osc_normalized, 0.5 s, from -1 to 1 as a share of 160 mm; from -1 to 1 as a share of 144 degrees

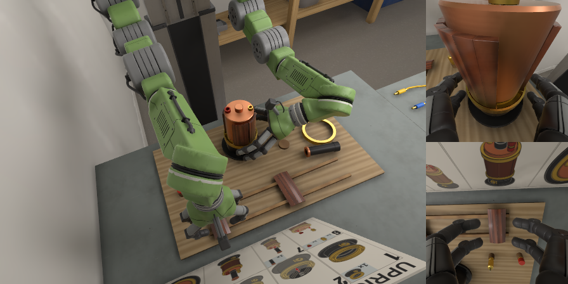R 700 -156 65, -1 0 -100, 0 -100 0, 49, tips 18 -33 131, 18 32 131, -18 32 132, -18 -32 132. L 494 4 53, -34 -81 -48, -92 38 1, 117, tips 19 67 147, 18 -66 147, -18 -67 146, -18 66 147. Base. Camera 880 -155 620, -58 10 -81, 35 93 -13

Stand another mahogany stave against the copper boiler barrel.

[-0.002, 0.000, 0.001, 0.000, 0.000, 0.000, 0.22, 0.000, 0.000, 0.000, 0.000, 0.000, 0.000, 0.000, 0.000, 0.000, 0.000, 0.000, 0.000, 0.053, 0.168, 0.164, 0.030, -0.012, 0.021, -0.86, 0.000, 0.000, 0.000, 0.000, 0.000, 0.000, 0.000, 0.000, 0.000, 0.000, 0.000, 0.000, 0.000, 0.000, 0.000]
